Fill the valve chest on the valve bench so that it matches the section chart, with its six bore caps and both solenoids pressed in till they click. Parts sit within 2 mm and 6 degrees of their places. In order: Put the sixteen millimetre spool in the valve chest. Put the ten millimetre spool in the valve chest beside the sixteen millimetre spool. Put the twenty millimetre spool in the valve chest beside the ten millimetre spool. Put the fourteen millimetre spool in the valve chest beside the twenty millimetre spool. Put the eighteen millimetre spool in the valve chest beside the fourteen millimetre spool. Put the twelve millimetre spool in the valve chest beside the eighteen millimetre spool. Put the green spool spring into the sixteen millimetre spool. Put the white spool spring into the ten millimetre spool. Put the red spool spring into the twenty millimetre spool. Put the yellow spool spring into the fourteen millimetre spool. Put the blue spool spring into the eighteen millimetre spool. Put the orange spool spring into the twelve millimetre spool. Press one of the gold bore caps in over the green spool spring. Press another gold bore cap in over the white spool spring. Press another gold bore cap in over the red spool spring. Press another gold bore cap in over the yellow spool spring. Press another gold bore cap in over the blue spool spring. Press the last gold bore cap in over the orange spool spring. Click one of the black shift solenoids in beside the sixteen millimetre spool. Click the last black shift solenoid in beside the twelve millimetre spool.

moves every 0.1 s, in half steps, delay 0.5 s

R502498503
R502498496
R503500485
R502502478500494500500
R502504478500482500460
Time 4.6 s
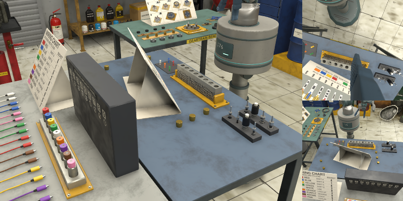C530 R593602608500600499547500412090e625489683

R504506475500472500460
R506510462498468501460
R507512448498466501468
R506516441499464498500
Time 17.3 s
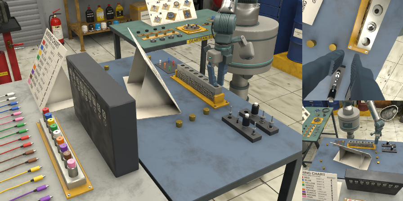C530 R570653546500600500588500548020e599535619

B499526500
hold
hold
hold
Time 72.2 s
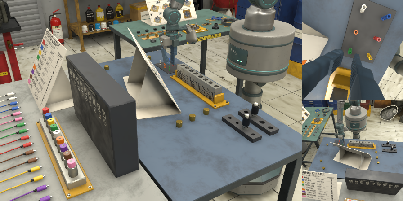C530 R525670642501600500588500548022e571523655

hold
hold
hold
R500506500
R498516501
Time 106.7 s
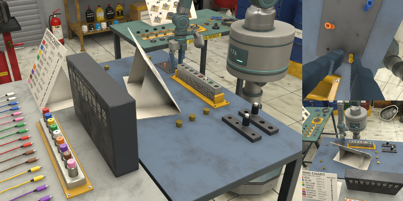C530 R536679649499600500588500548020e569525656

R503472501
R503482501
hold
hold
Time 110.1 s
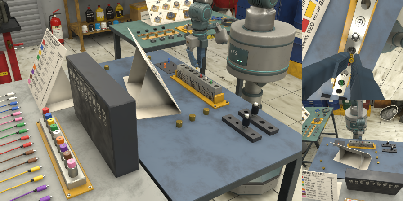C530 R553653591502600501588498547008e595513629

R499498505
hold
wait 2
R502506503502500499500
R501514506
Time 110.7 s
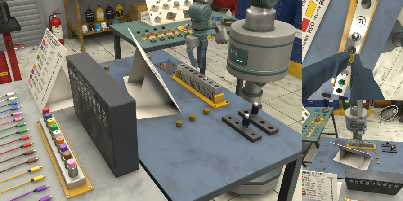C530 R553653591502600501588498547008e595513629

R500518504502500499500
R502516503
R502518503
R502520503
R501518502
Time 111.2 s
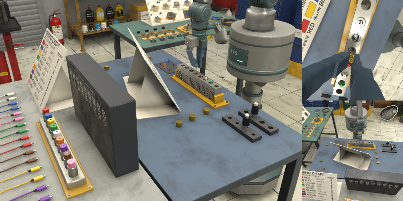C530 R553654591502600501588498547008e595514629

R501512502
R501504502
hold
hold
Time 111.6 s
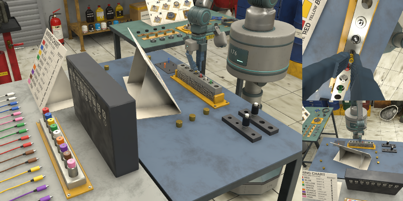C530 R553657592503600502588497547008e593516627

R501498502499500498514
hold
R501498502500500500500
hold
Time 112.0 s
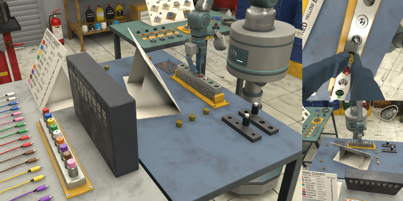C530 R553661592503600502588497547008e591518626

hold
hold
R503498505
R506498506
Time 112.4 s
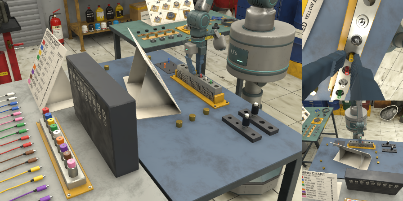C530 R553661592503600502588496547022e591518626

R507496505
R505492501
R502486503
R499476510
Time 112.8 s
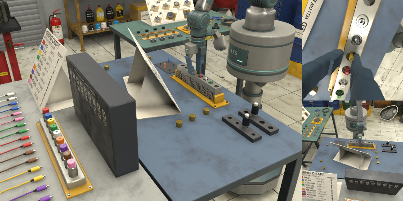C530 R553661592503600502588496547022e591518626

R491472528
R482478554
R474490579498500501500
R467500599
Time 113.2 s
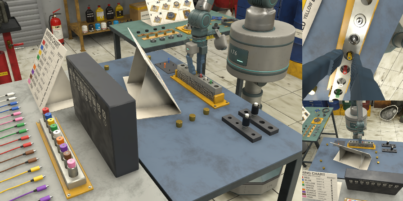C530 R554661592503600502588496547022e592518626

R465504608
R463508609501500502500
R463512609
R463516609501500502500
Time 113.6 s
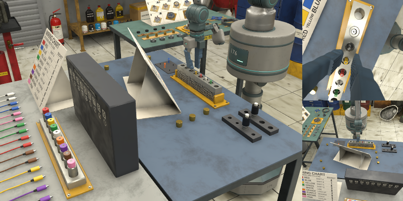C530 R551656600503600502588497547022e592514631

R463518609
R462518607499500503500
R464520606
R464520606502500503500
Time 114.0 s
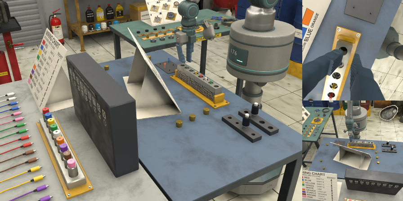C530 R543658622502600500588498547022e587513643

R464520603502500503500
R465522600
R473524582
R483522551
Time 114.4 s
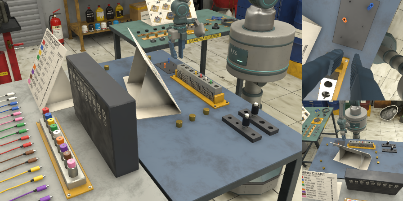C530 R535662642502600500588499547022e579514655

R492516523
hold
R501500502501500502500
hold
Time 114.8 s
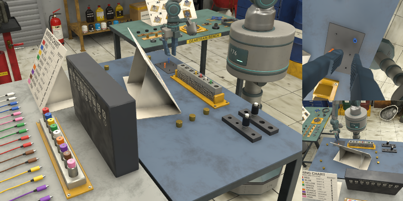C530 R527667666500600499588500547022e573519668

hold
R501508497
R501520497
R502530499
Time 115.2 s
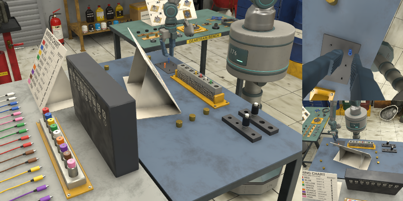C530 R525670671500600500588500547022e569522673

R502534499
R502524499
R501512497
R499504498
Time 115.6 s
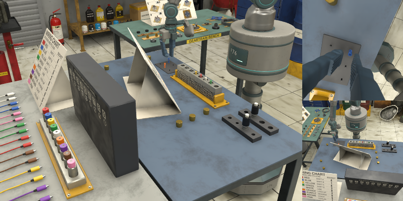C530 R524672671500600500588500547022e569522673

hold
R502500499
R502498499500500500478
hold
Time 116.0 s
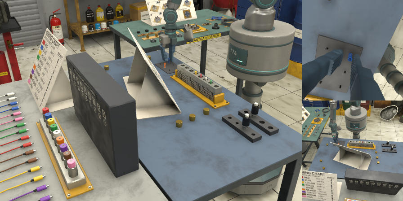C530 R524678671500600500588500547022e565527672

hold
hold
hold
R503488498
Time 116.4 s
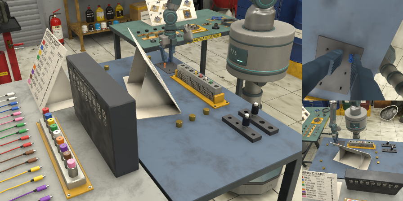C530 R524679671500600500588500547022e564528672

R503476498
R502470499
R503472501
R503484501
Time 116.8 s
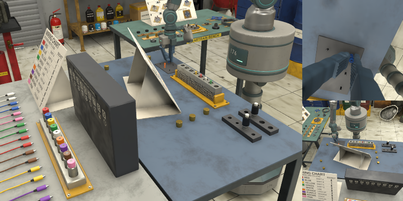C530 R524679671500600500588500547008e564528672

R502492499
hold
hold
hold
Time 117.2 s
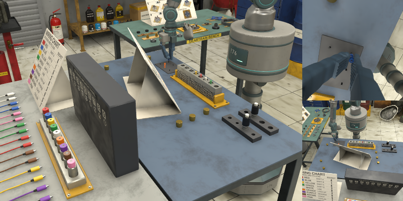C530 R524674671500600500588500547008e566525672

hold
R503498498
hold
R503496498
R503496498
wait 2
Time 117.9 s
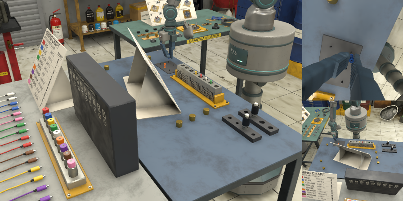C530 R524673671500600500588500547008e567524672

R508494486
R514486469
R522476441
R530470419
R534464402
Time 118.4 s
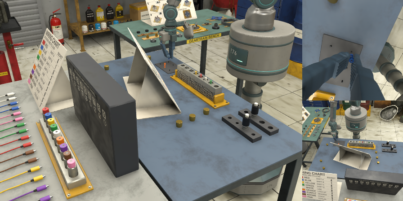C530 R524673670500600500588500547008e568524672

R537462399
R537462399499500498500
R538462398
R537464396
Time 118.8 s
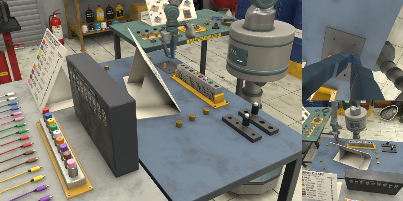C530 R526672666500600500588500547008e570522668

R536464397499500498500
R535468395
R535470395499498498500
R537476399
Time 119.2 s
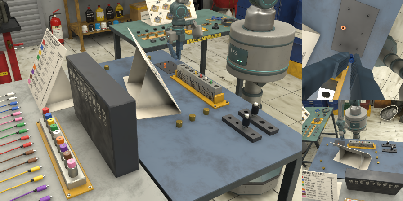C530 R534664643500600501588500547008e578516655

R533480405499500498500
R525488431
R515496457
R506500483
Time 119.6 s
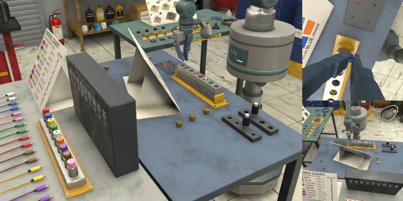C530 R541657621500600501588499547008e587512644

hold
R501498502499500498500
hold
hold
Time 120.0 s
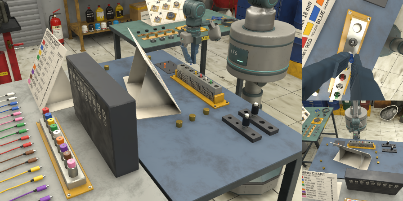C530 R547653603501600502588498547008e593512635

hold
hold
R502498503
R500498504
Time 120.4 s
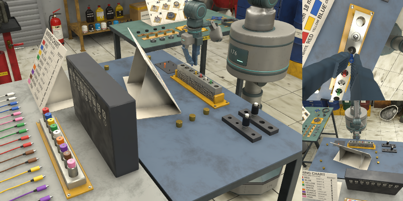C530 R549653599502600501588498547008e593513634

hold
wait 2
R500504504
R499510507501500502500
R501516506
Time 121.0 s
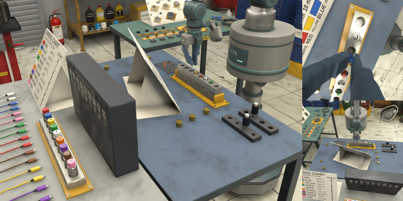C530 R548653599502600501588498547008e592513634

R501516502
R501520502
R501520502
R501518502
R501512502
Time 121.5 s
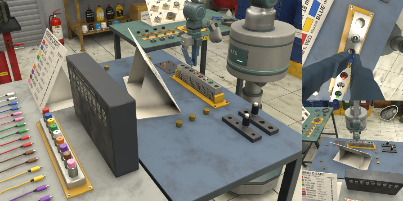C530 R548655600502600502588498547008e592513633

R503506501
hold
R501498502
hold
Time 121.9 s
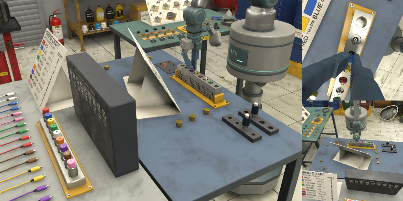C530 R548660600502600502588498547008e590516632

R501498502498500501514
hold
R501498502500500500500
R501498502
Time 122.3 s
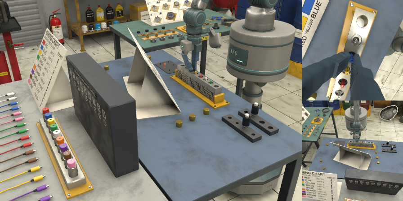C530 R548661600501600502588498547008e589517631

hold
R505496504
R507496505
R507494505
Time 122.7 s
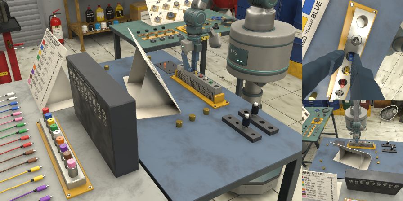C530 R548661600501600501588499548020e589517631

R504490502
R502480503
R500474504
R495474512
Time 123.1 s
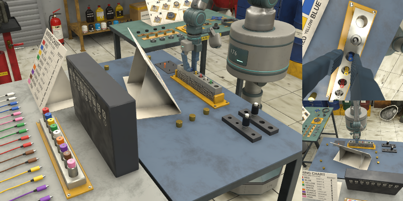C530 R549661600501600501588498547022e589517631

R490482522
R480490541
R470496556
R469498559
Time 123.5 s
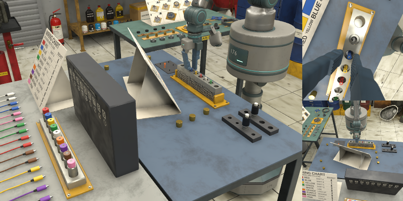C530 R549659601501600501588498548022e590515632

R472502555
R468508562499500503500
R459514574
R453518587
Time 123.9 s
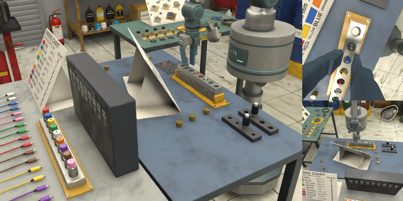C530 R546656607501600501588498548022e590513636

R448524591
R449528593
R453528591499500503500
R454528586
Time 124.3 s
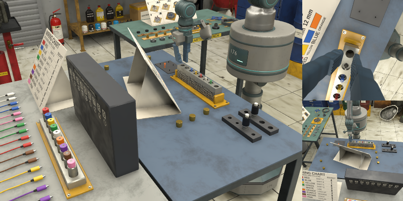C530 R538657620501600500588499548022e586513643

R459528578
R471526554
R486522529
R496512509
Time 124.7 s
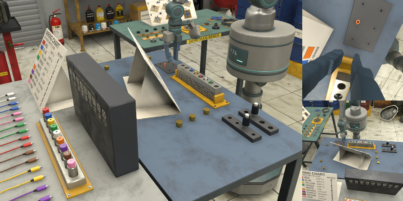C530 R527663639501600500588499548022e577518652

hold
hold
hold
hold
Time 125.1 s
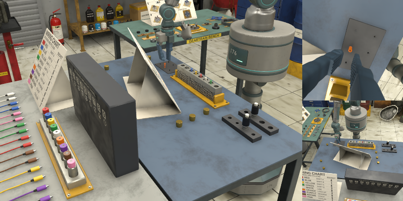C530 R519669653500600499588500548022e569523661

hold
R502498496
hold
hold
hold
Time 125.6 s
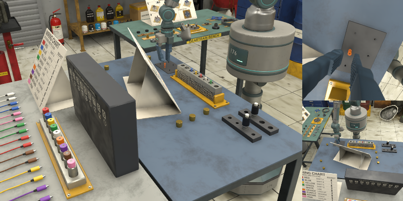C530 R519670654500600500588500548022e568525662

R502506496
R502518496
R501530497
R502534499
R502524499
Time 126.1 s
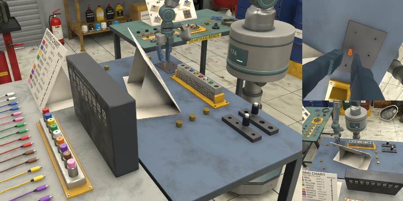C530 R519670653500600500588500548022e568525662

R502512499
R499504498
R499502498
hold
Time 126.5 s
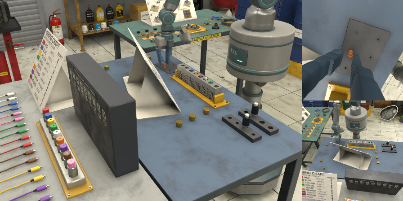C530 R519675653500600500588500548022e566527661

hold
R503498498500500500478
hold
hold
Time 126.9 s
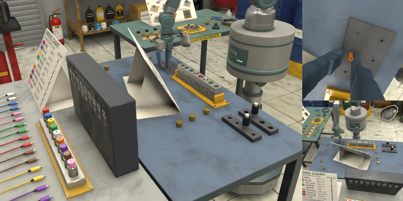C530 R518678653500600500588500548022e564530661

hold
hold
hold
R503496501
R503486501
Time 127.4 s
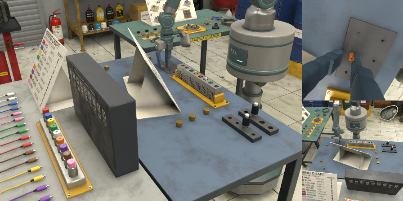C530 R518679652500600500588500548020e563531660

R502476499
R502470499
R502472499
hold
R502492499
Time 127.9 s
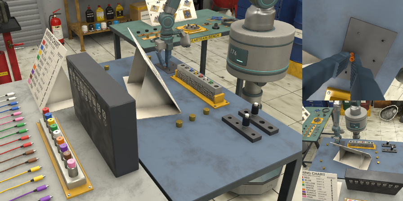C530 R518679652500600500588500548008e563531660

hold
hold
R508492491
R517484477
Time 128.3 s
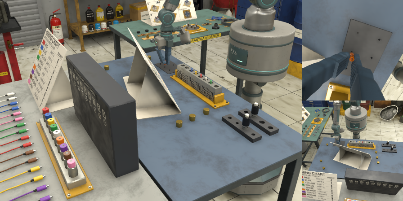C530 R518674652500600500588500548008e566527661

R527472455
R538462437
R545454426
R548452422501500497500
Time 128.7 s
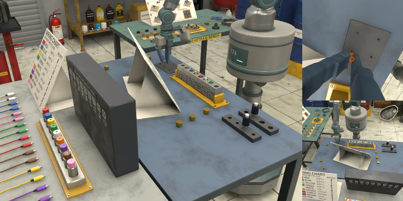C530 R518673652500600500588500548008e566527661

R546454423
R544460427
R542466428499500498500
R544470427
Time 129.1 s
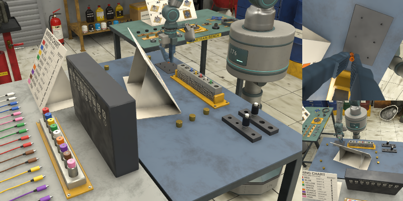C530 R524667642499600500588500548008e571522656

R545474426
R543476430499500498500
R532484447
R521492468
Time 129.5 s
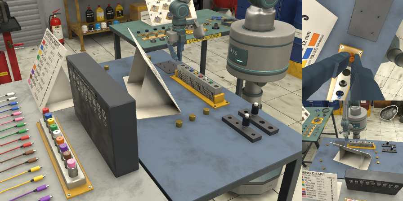C530 R532659628500600501588499548008e581515648

R510498485499500498500
hold
hold
hold
